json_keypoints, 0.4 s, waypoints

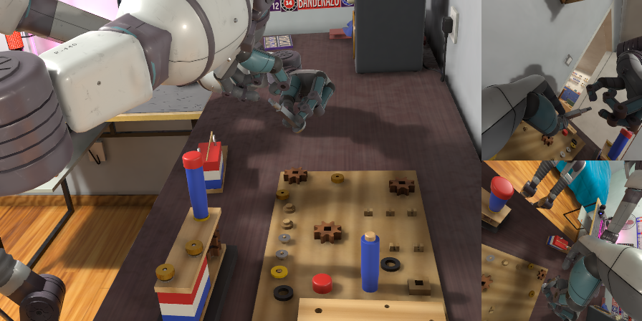R 701 -78 249, 52 28 -80, -79 51 -34, 13, tips 24 35 133, 26 82 135, 8 54 93. L 751 -51 187, -39 -88 -29, -81 47 -34, 0, tips 22 -45 153, 24 -72 154, 9 -55 78. Base. Camera 666 -1069 634, -2 89 -46, 100 -2 -10
{"right": {"points": [638.3, -112.2, 345.9, 714.3, -86.8, 255.1, 688.1, -70.1, 243.9], "thumb": [24.1, 34.7, 133.2], "index": [26.0, 82.1, 135.1], "middle": [8.2, 54.1, 92.9]}, "left": {"points": [797.6, 53.8, 221.3, 743.0, -46.6, 183.5, 759.2, -56.0, 190.4], "thumb": [21.7, -44.9, 152.5], "index": [24.2, -71.7, 154.1], "middle": [8.6, -55.4, 78.5]}, "base": [0.0, 0.0, 0.000]}

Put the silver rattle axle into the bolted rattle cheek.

{"right": {"points": [661.9, -95.0, 297.6, 744.7, -73.8, 211.7, 721.5, -53.1, 200.8], "thumb": [24.2, 35.2, 133.6], "index": [26.0, 82.2, 135.1], "middle": [8.0, 54.5, 92.9]}, "left": {"points": [797.7, 53.6, 221.6, 743.0, -46.8, 183.8, 759.3, -56.3, 190.7], "thumb": [26.0, -60.0, 147.5], "index": [26.2, -58.1, 149.1], "middle": [8.6, -54.6, 79.0]}, "base": [0.2, 0.0, 0.000]}
